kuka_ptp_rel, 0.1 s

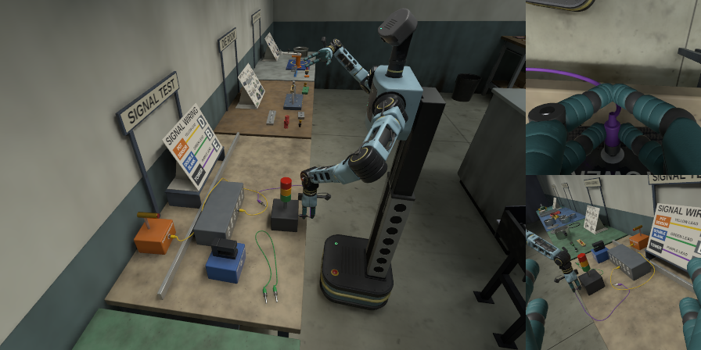R joints -4 60 44 100 -43 90 -128, 394 -367 544, 37 91 -16, 89 -40 -21, 112, tips 19 -66 131, 19 66 131, -19 66 131, -19 -66 131. L joints 56 74 -100 111 62 -55 -36, 327 332 52, -1 0 -100, -13 99 0, 0, tips 19 4 131, 19 -5 132, -19 -13 131, -19 11 131. Torso joints 893. Base. Camera 278 1295 973, 21 -78 -59, -97 -24 -3

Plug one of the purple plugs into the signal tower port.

R: PTP_REL {A1 -0.03, A2 -0.04, A3 0.08, A4 0.05, A5 -0.01, A6 0.03, A7 0.04}
L: PTP_REL {A1 0.00, A2 -0.09, A3 0.05, A4 -0.10, A5 0.04, A6 -0.02, A7 -0.02}
